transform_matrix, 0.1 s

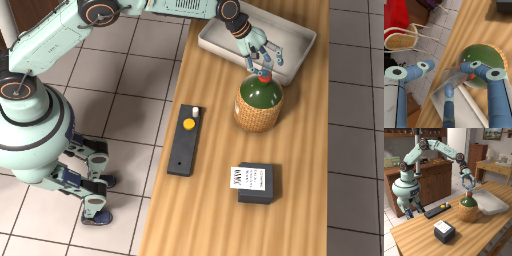R 750 5 322, 61 -26 -75, -68 33 -66, 48, tips 0 -34 146, 25 18 145, -26 18 145. Base. Camera 429 -792 1381, 5 49 -87, 100 -9 0
matrix: -0.420 -0.676 0.606 0.750 -0.908 0.327 -0.264 0.005 -0.020 -0.661 -0.750 0.322; gripper: 0.048; thumb: 0.000 -0.034 0.146; index: 0.025 0.018 0.145; middle: -0.026 0.018 0.145
base: 0.000 0.000 0.000

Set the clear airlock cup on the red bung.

matrix: -0.420 -0.675 0.607 0.750 -0.907 0.327 -0.264 0.005 -0.020 -0.661 -0.750 0.324; gripper: 0.051; index: 0.028 0.019 0.146; middle: -0.029 0.018 0.146
